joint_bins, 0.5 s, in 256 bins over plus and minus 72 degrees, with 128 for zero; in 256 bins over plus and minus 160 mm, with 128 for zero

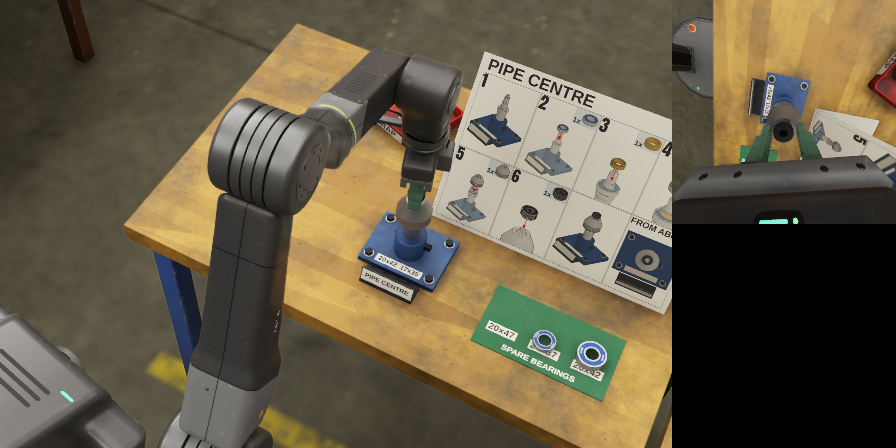R joints 0 32 77 0 71 -104, 573 -63 167, 0 0 -100, 97 24 0, 35. Torso joints 425. Base. Camera -270 -323 1266, 54 25 -81, 44 -90 1

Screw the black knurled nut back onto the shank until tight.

128 128 127 128 129 117 0 128 128 128 128
